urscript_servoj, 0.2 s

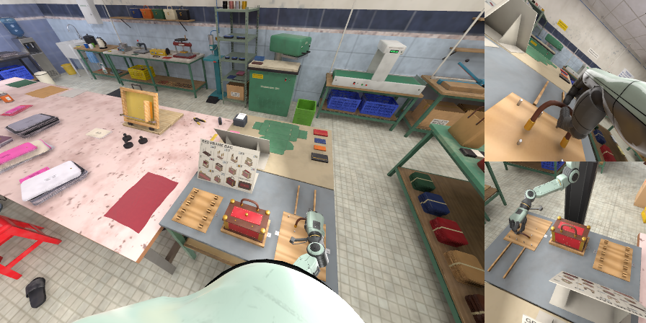R joints 29 -2 90 53 -37 -60, 612 -148 72, 49 2 -87, 87 4 49, 0, tips 22 41 129, 25 66 131, 8 54 77, -13 51 68. Torso joints 767. Base. Head 23 46. Camera 104 32 940, 64 27 -72, 39 -92 0
servoj([0.5090, -0.0426, 1.5666, 0.9207, -0.6407, -1.0539])
rq_move(255)
set_thumb([0.022, 0.041, 0.129])
set_index([0.025, 0.066, 0.131])
set_middle([0.008, 0.054, 0.077])
set_ring([-0.013, 0.051, 0.068])
set_torso([0.767])
set_base([0.000, 0.000, 0.0000])
set_head([0.4011, 0.7985])

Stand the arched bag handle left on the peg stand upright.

servoj([0.5394, -0.0710, 1.5204, 1.2293, -0.5870, -1.3550])
set_thumb([0.023, 0.045, 0.127])
set_index([0.025, 0.061, 0.128])
set_middle([0.009, 0.054, 0.076])
set_base([0.000, 0.000, -0.0001])
